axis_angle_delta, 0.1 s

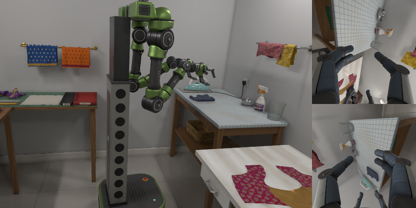R 519 -87 1165, 77 8 -64, -64 1 -77, 49, tips 0 -34 145, 12 33 147, -12 32 147. L 520 110 1163, 77 -7 -64, 64 0 77, 49, tips 0 34 146, 12 -33 147, -12 -32 147. Base. Camera -367 -1548 1478, 31 90 -30, 95 -30 6

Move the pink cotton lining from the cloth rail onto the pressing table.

right position: 0.0 0.0 2.7; gripper: 5.0; thumb: 0.0 0.0 0.0; index: 0.0 0.0 0.0; middle: 0.0 0.0 0.0
left position: 0.0 0.0 2.7; gripper: 5.0; thumb: 0.0 0.0 0.0; index: 0.0 0.0 0.0; middle: 0.0 0.0 0.0
